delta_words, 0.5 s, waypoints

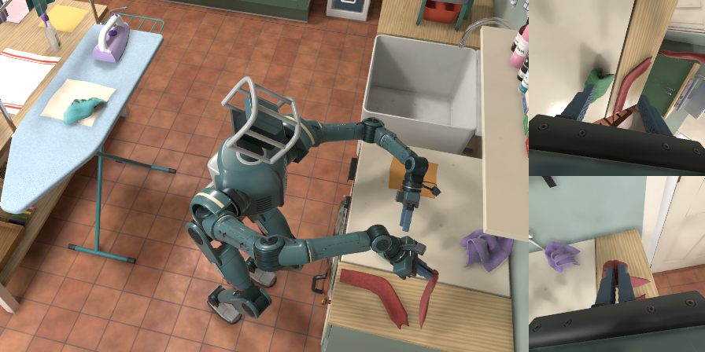R 481 1358 702, 77 61 -19, -23 -1 -97, 6. L 484 1491 950, -16 71 -69, -15 -71 -69, 70. Base. Camera 2458, 0 79 61, 100 0 0

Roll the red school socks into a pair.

R left 39 down 1 away 3 tipaway 0 open 1 L right 0 B500500500
